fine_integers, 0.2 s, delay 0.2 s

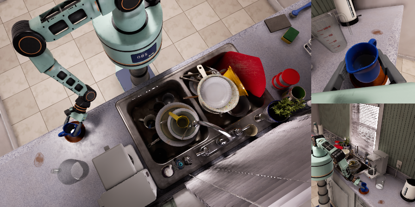R 296 -541 79, 48 -79 -37, -86 -51 0, 61. Camera 659 -204 1192, -24 12 -96, 49 87 -1
29622,-54057,7871,19382,-11009,13126,6087

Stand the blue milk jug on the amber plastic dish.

29647,-54063,7736,19429,-10997,13076,8000
